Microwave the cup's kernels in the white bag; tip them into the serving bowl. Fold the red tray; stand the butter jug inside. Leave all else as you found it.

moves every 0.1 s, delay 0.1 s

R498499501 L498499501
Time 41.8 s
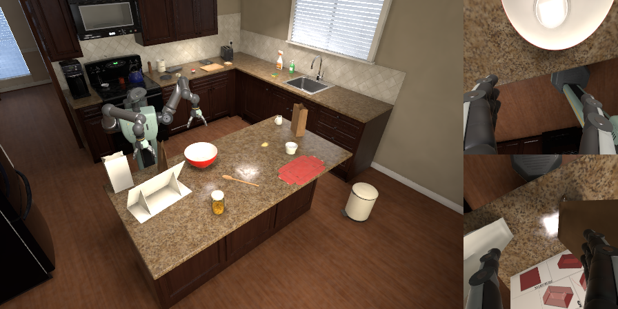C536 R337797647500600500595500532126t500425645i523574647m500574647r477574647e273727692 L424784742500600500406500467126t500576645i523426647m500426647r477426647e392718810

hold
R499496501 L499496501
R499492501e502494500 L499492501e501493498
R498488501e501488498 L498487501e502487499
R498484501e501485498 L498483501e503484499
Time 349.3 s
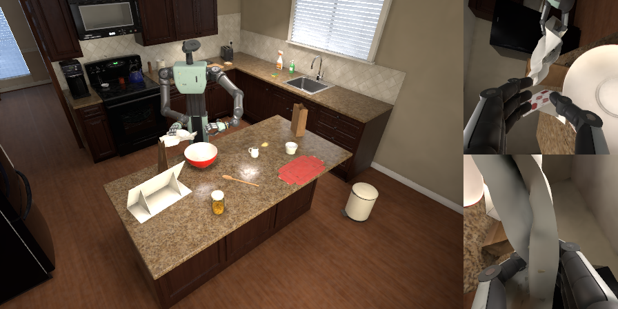C536 R378790712481500402474403505001t500480643i523497645m500499646r477497645e338801835 L452777700407521471515596523027t500523645i523479647m500479646r477479646e512743799

hold
hold
hold
hold
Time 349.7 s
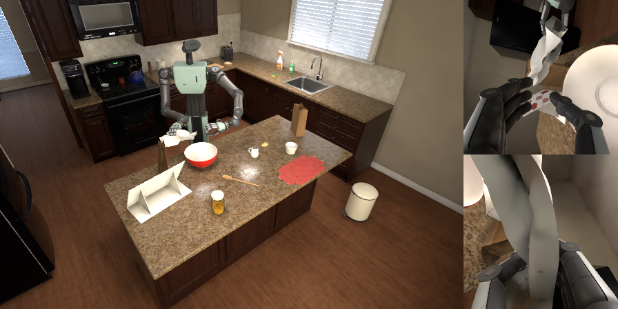C536 R378790712481500402474403505001t500480643i523497645m500498646r477497645e338801835 L452777700407521471515596523027t500523645i523479647m500479646r477479646e512743799

hold
hold
hold
hold
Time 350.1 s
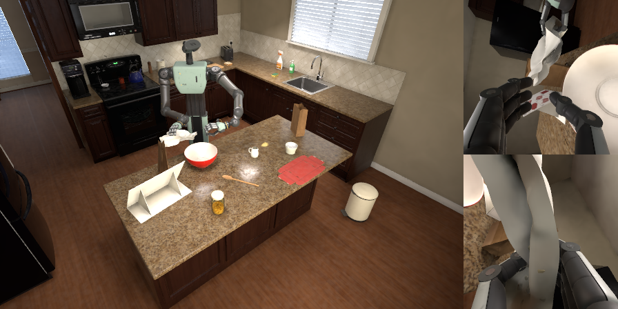C536 R378790712481500402474403505000t500480643i523497645m500498646r477497645e338801835 L452777700407521471515596523027t500523645i523479647m500479646r477479646e512743799

hold
hold
hold
hold
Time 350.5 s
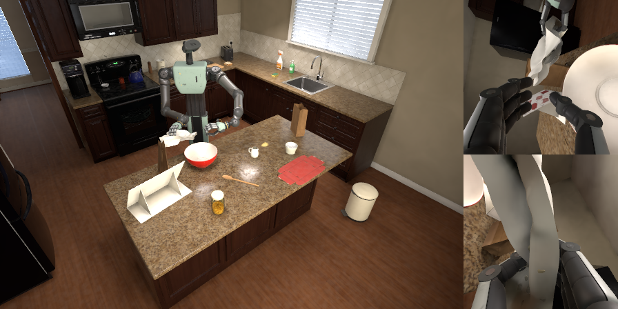C536 R378790712481500402474403505000t500480643i523497645m500498646r477497645e338801835 L452777700407521471515596523027t500523645i523479647m500479646r477479646e512743799

hold
hold
hold
hold
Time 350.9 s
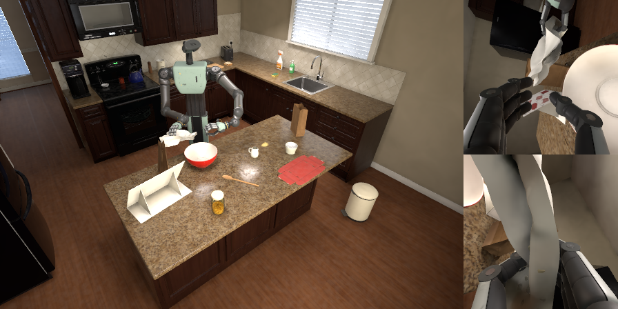C536 R378790712481500402474403505000t500480643i523497645m500498646r477497645e338801835 L452777700407521471515596523027t500523645i523479647m500479646r477479646e512743799

hold
hold
hold
hold
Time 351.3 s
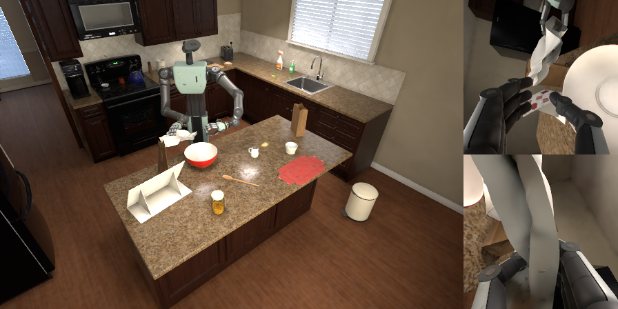C536 R378790712481500402474403505000t500480643i523497645m500498646r477497645e338801835 L452777700407521471515596523027t500523645i523479647m500479646r477479646e512743799

hold
hold
hold
hold
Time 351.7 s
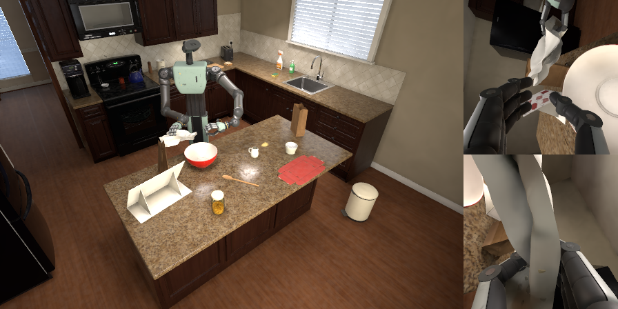C536 R378790712481500402474403505000t500480643i523497645m500498646r477497645e338801835 L452777700407521471515596523027t500523645i523479647m500479646r477479646e512743799

hold
hold
hold
hold
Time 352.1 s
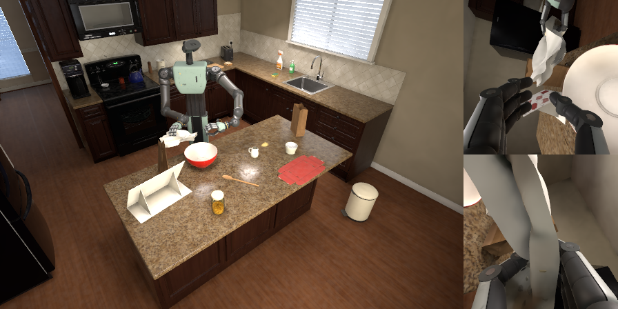C536 R378790712481500402474403505000t500481642i523496645m500499646r477497645e338801835 L452777700407521471515596523027t500523645i523479647m500479646r477479646e512743799

hold
hold
hold
hold
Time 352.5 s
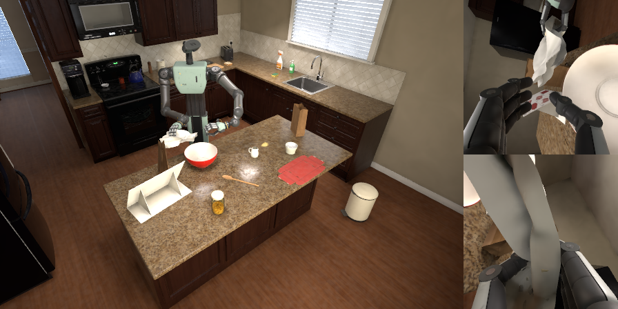C536 R378790712481500402474403505000t500481642i523496645m500499646r477497645e338801835 L452777700407521471515596523027t500523645i523479647m500479646r477479646e512743799

hold
hold
hold
hold
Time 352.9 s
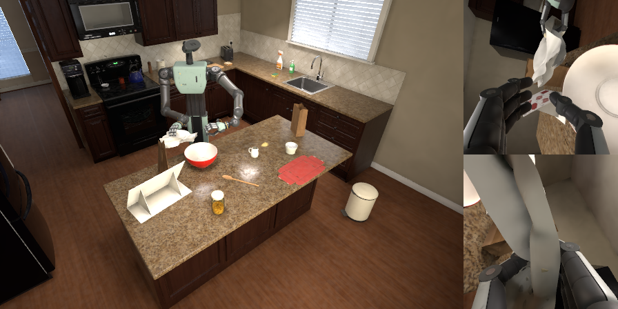C536 R378790712481500402474403505001t500481642i523496645m500499646r477497645e338801835 L452777700407521471515596523027t500523645i523479647m500479646r477479646e512743799

hold
hold
hold
hold
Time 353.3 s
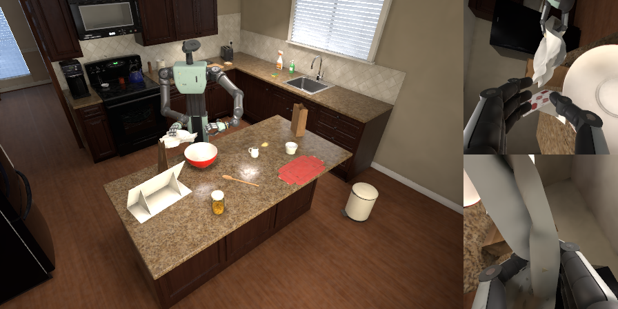C536 R378790712481500402474403505001t500481642i523495645m500499646r477497645e338801835 L452777700407521471515596523027t500523645i523479647m500479646r477479646e512743799

hold
hold
hold
hold
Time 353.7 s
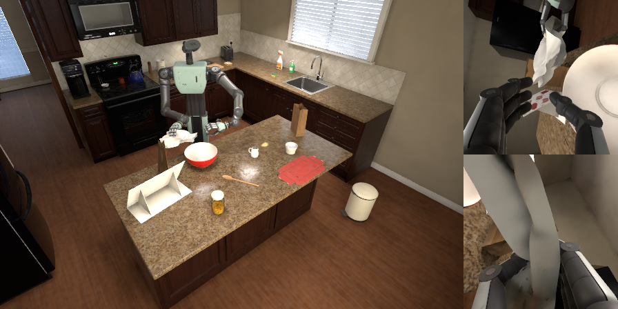C536 R378790712481500402474403505001t500481642i523495645m500499646r477497645e338801835 L452777700407521471515596523027t500523645i523479647m500479646r477479646e512743799

hold
hold
hold
hold
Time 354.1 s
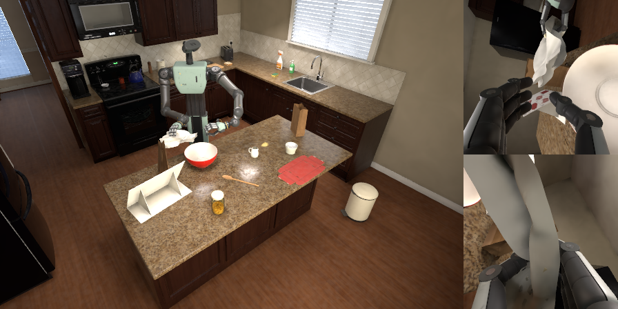C536 R378790712481500402474403505001t500481642i523495645m500499646r477497645e338801835 L452777700407521471515596523027t500523645i523479647m500479646r477479646e512743799

hold
hold
hold
hold
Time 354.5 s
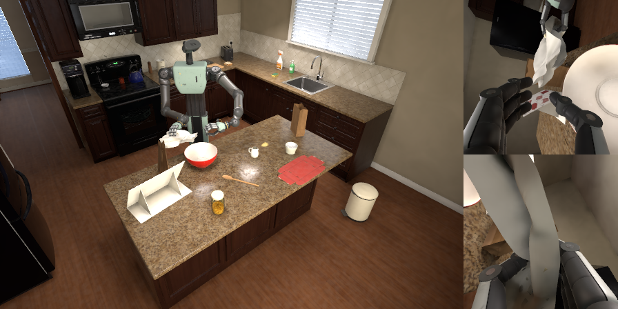C536 R378790712481500402474403505001t500481642i523495645m500499647r477497645e338801835 L452777700407521471515596523027t500523645i523479647m500479646r477479646e512743799

Lt500504502i500493502m500496502r500493502
Lt500517505i500472504m500481505r500475505
Lt500535504i500443497m500463503r500442497
Lt500544500i500435485m500456498r500434485
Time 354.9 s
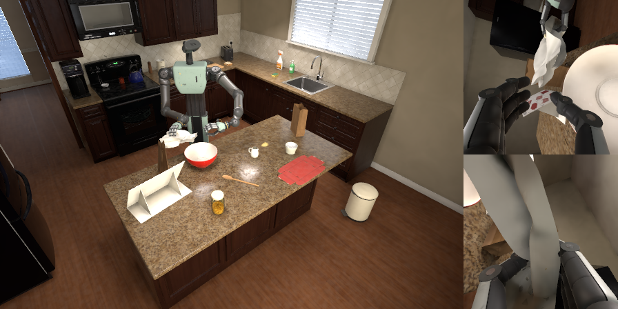C536 R378790712481500402474403505001t500481642i523495645m500499647r477497645e338801835 L452777700407521471515596523037t500528647i523470649m500473649r477470649e512743799

Lt500538496i500454484m500465495r500453484
Li500478489m500481496
Lt500513496i500487491r500487491
Lt500506498i500491493r500490492
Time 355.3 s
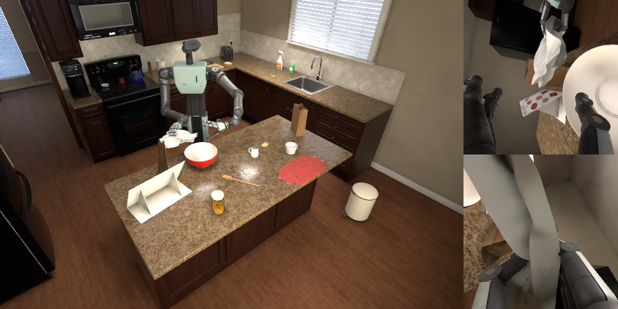C536 R378790712481500402474403505001t500481642i523495645m500499647r477497645e338801835 L452777700407521471515596523124t500570647i523406637m500428647r477407637e512743799

Li500494495r500493494
L497499502503499501500t500498499i500497497m500503499
L494501501510499503500t500495500m500505500
L492502500515499504500
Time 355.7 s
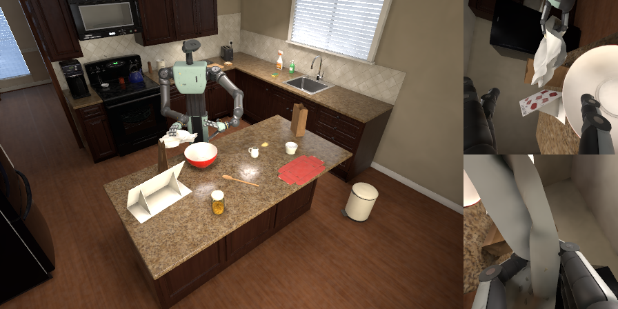C536 R378790712481500402474403505001t500481642i523495645m500499647r477497645e338801835 L451778700407521471514596524126t500575645i523399630m500428647r477398630e512744799

L491501499516498504500t500496500m500505500
L491501500517498504500t500497500
L491501500517499505500t500497499m500504499
L492502500516499505500t500497499m500504499e483493488
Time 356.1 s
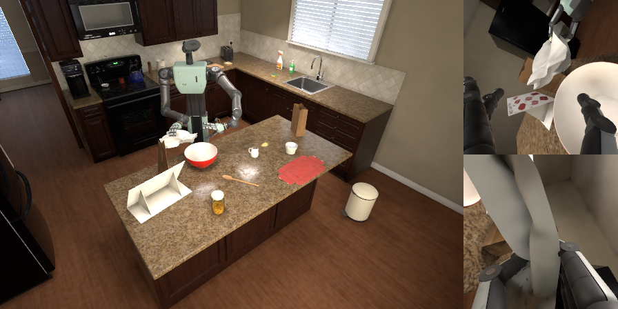C536 R378790712481500402474403505001t500481642i523495645m500499647r477497645e338801835 L448779699406522474507588547117t500569646i523401632m500434647r477397629e506742795

L492502501516498504500t500497500m500504500e485495489
L491502501517498504500t500497500m500506500e481495488
L491501500517498505500t500496500m500506500
L491501501516499505500m500505500
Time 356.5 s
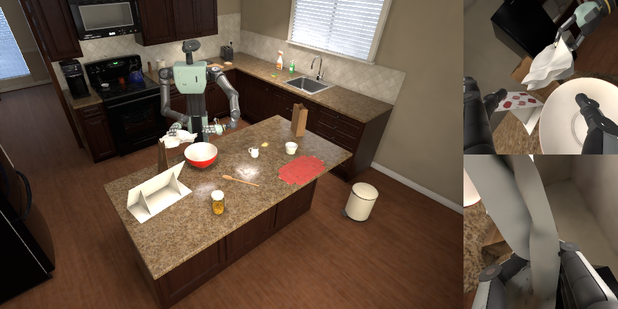C536 R378790712481500402474403505001t500481642i523495645m500499647r477497645e338801835 L445780698405521477500573568109t500566645i523401632m500439646r477397629e500740790

L491502501516499505500t500497499m500506500
L491501501517498504500t500497499m500506500
L491502501517498504500t500496500m500506500
L491502501516498505500t500496500m500506500
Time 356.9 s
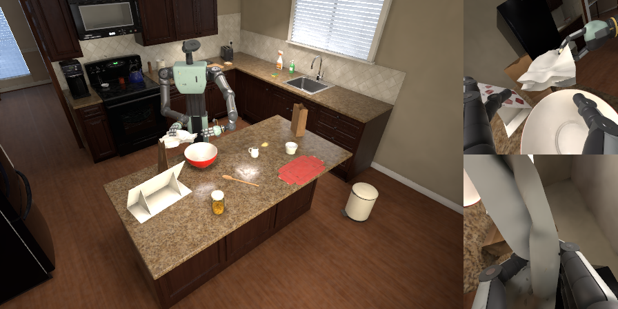C536 R378790712481500402474403505001t500481642i523495645m500499647r477497645e338801835 L442781697404519480494553585097t500562645i523401632m500447646r477397629e491738786

L491502501516498505500t500495500m500506500
L491502501516498505500t500495500m500506500
L491501501517499505500t500495500m500506500
L493501502514499503500t500495500m500505500
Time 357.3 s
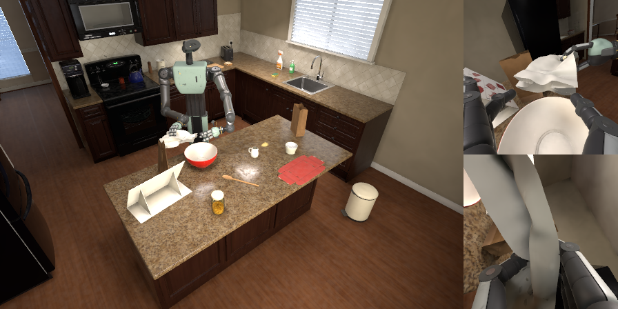C536 R378790712481500402474403505001t500481642i523495645m500499647r477496645e338801835 L440783697403517482489532594087t500558645i523401632m500453646r477397629e485739784

L496500502t500495500m500505500
L498499502501499501500t500495500m500505500
Lt500495500m500505500
L499498504t500495500m500505500
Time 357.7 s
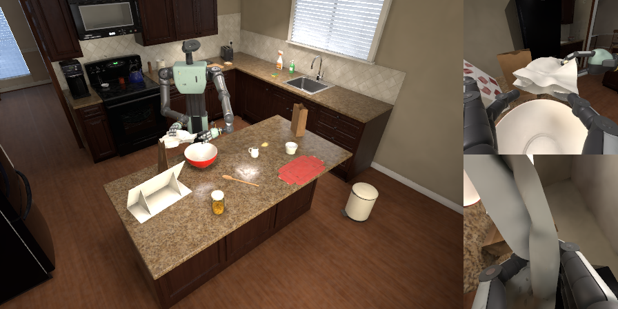C536 R378790712481500402474403505001t500481642i523495645m500499647r477496645e338801835 L437784696403516484486517598075t500552645i523401632m500460646r477397629e482740783

Lt500495500m500505500
Lt500495500m500505500
Lt500495500m500505500
Lt500495500m500505500
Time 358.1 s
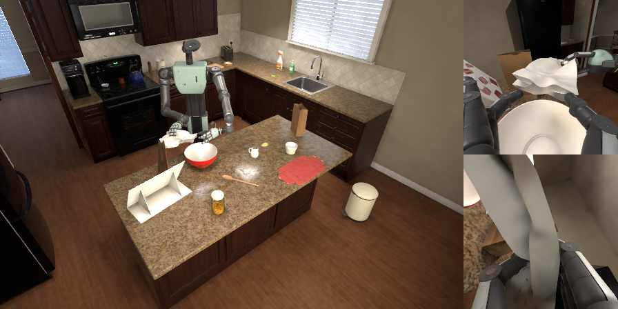C536 R378790712481500402474403505001t500481642i523495645m500499647r477496645e338801835 L438783696403515484486517598064t500547645i523401632m500465646r477397629e482740783

Lt500495500m500505500
Lt500495500m500505500
L499498504t500495500m500505500
Lt500495500m500505500
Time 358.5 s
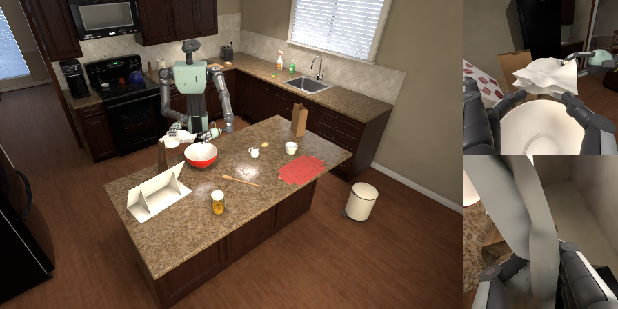C536 R378790712481500402474403505001t500481642i523495645m500499647r477496645e338801835 L438784696403515484486517598053t500541645i523401632m500471646r477397629e482740783

L499498504t500495500m500505500
Lt500495500m500504500
Lt500495500m500504500
Lt500495500m500504500
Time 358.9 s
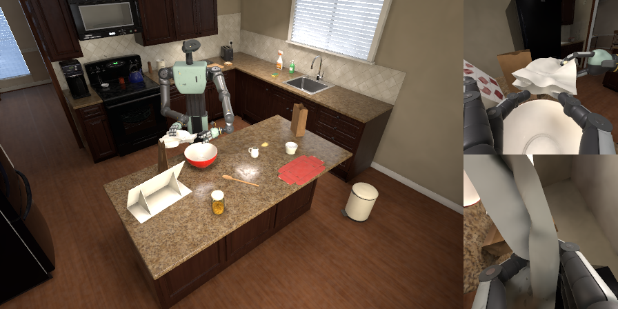C536 R378790712481500402474403505001t500481642i523495645m500499647r477496645e338801835 L438783697403515483486517598043t500537645i523401632m500476646r477397629e482740783

Lt500495500m500504500
Lt500495500m500504500
Lt500495500m500504500
Lt500495500m500504500
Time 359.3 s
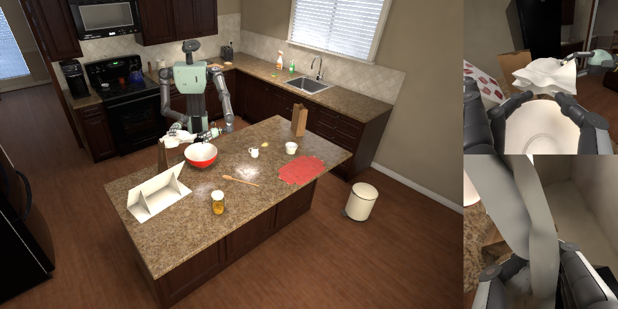C536 R378790712481500402474403505001t500481642i523495645m500499647r477496645e338801835 L438783697403515483486517598032t500531645i523401632m500481646r477397629e482740783

Lt500495500m500504500
Lt500495500m500504500
Lt500495500m500504500
Lt500495500m500504500
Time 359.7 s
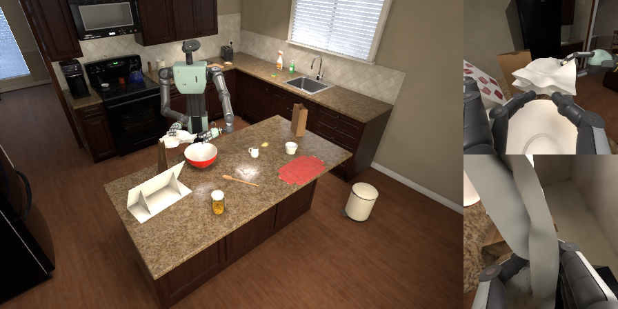C536 R378790712481500402474403505001t500481642i523495645m500499647r477496645e338801835 L438783697403515484486517598023t500526645i523401632m500485646r477397629e482740783

Lt500495500m500504500
Lt500495500m500505500
Lt500495500m500505500
Lt500495500m500505500
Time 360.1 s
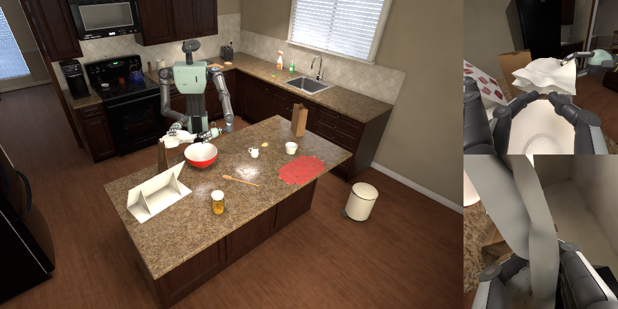C536 R378790712481500402474403505001t500481642i523495645m500499647r477496645e338801835 L438783697403515484486517598013t500521645i523401632m500490646r477397629e482740783

Lt500495500m500504500
Lt500495500
Lt500495500
Lt500495500
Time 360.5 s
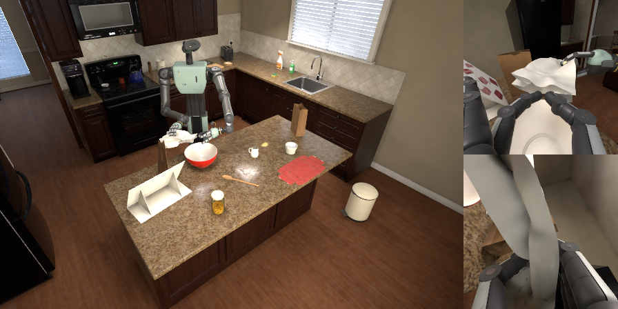C536 R378790712481500402474403505001t500481642i523495645m500499647r477496645e338801835 L438783697403515484486517598002t500515645i523401632m500495647r477397629e482740783

Lt500495500
Lt500495500
Lt500495500
Lt500497498m500506497r500501501
